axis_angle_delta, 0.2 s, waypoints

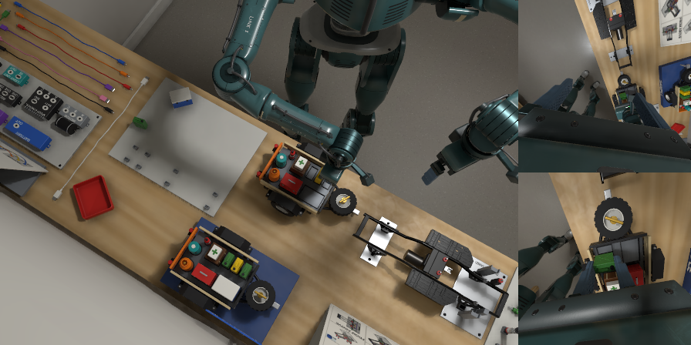R 466 -23 995, -1 0 -100, 91 -40 -1, 34. L 516 187 1269, 0 0 -100, 57 -82 0, 110. Base. Camera 880 -163 2172, -32 -4 -95, -13 99 0

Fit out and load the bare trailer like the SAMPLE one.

right position: 0.0 0.0 -2.8; rotation: 0.53 -0.46 0.71 0.7; gripper: 0.0
left position: 0.0 0.0 0.0
